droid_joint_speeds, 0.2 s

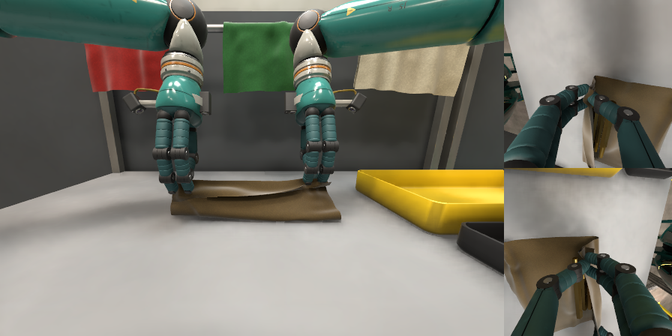R joints 107 50 -70 89 -72 100 65, 470 -99 63, -30 0 -95, -95 0 30, 0, tips 0 -6 146, 12 3 147, -12 2 147. L joints 106 54 -71 99 -73 96 69, 448 105 57, -25 0 -97, 97 -1 -25, 0, tips 0 7 146, 12 -5 148, -12 -5 147. Torso joints 412. Base. Head 0 13. Camera 193 0 134, 98 0 -22, 0 -100 0

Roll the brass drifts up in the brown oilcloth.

[0.02, 0.00, 0.00, -0.02, -0.04, -0.01, -0.02, 1.00, 0.000, 0.000, 0.000, 0.000, 0.000, 0.000, 0.000, 0.000, 0.000, 0.00, -0.07, 0.00, -0.23, 0.06, 0.08, -0.15, 1.00, 0.000, 0.000, 0.000, 0.000, 0.000, 0.000, 0.000, 0.000, 0.000, 0.000, 0.000, 0.000, 0.00, 0.00, 0.00]
